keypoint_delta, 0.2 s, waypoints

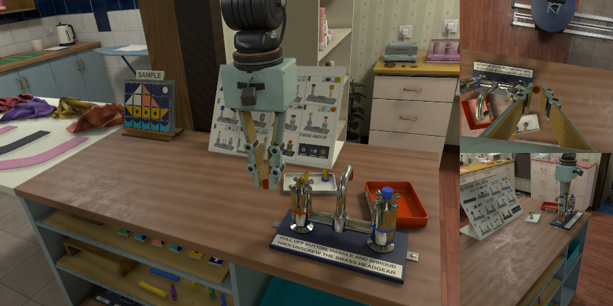R 39 382 622, 1 100 0, -89 1 46, 18. Camera 1399, -5 46 89, 99 10 0

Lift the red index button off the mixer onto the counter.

R459539500490500504505500496
